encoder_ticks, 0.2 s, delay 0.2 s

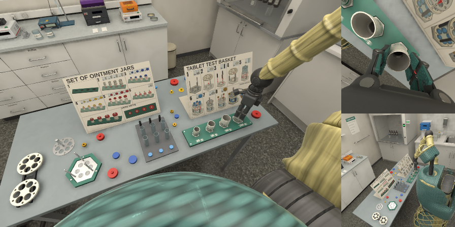R joints 152 42 -25 122 -60 -23 -18, 486 -566 957, 0 0 -100, 52 -85 0, 50. Torso joints 759. Base. Head -20 51. Camera 122 -27 1601, 59 -21 -78, -34 -94 0
3779,2529,1767,3434,1366,1782,1844,50,759,0,0,2048,1825,2632

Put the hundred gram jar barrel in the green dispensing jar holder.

3775,2524,1768,3434,1365,1782,1848,70,759,0,0,2048,1825,2632
